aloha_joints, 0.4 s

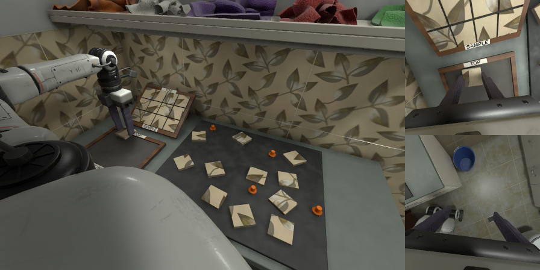R joints 136 61 -119 102 -67 98 -142, 419 -336 219, 0 0 -100, 0 -100 0, 128. L joints 86 113 -88 81 -88 89 -7, 188 710 60, 0 0 -100, 43 -90 0, 55. Torso joints 314. Base. Head 56 38. Camera 118 72 475, 44 65 -62, 83 -56 0
[1.495, 1.977, -1.536, 1.416, -1.537, 1.545, -0.120, 0.43, 2.366, 1.060, -2.069, 1.786, -1.169, 1.703, -2.481, 1.00, 0.314, 0.000, 0.000, 0.000, 0.978, 0.662]

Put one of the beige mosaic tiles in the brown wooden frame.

[1.489, 1.983, -1.555, 1.382, -1.526, 1.523, -0.070, 0.37, 2.366, 1.060, -2.069, 1.787, -1.169, 1.703, -2.481, 1.00, 0.314, 0.000, 0.000, 0.000, 0.978, 0.663]
